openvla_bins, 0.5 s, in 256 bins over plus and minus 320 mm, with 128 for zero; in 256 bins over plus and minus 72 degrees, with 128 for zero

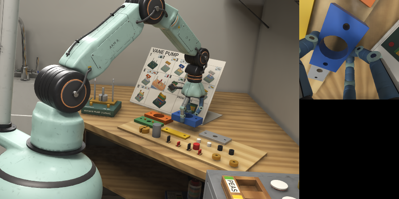R 171 67 1455, -6 95 32, 62 -22 76, 34, tips 0 -63 146, 2 5 145, -4 5 146. Base. Camera 558, 7 -95 -31

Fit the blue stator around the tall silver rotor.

94 95 138 129 116 124 77 128 128 128 128 128 128 128 128 128 128 128 128
